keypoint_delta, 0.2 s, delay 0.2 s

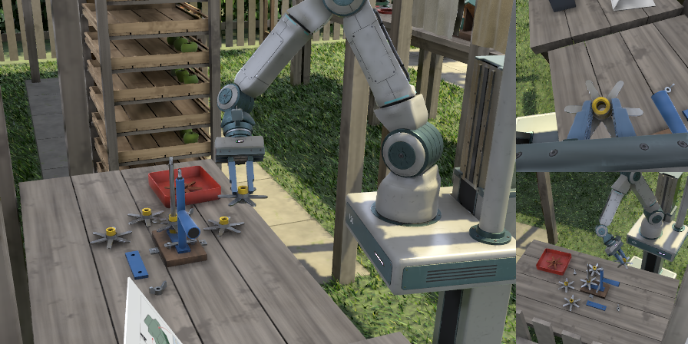R -30 590 1349, 9 71 -70, -99 0 -13, 26. Camera 791, 0 38 93, 100 -1 0

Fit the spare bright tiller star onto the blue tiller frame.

R443437548468500492485500504
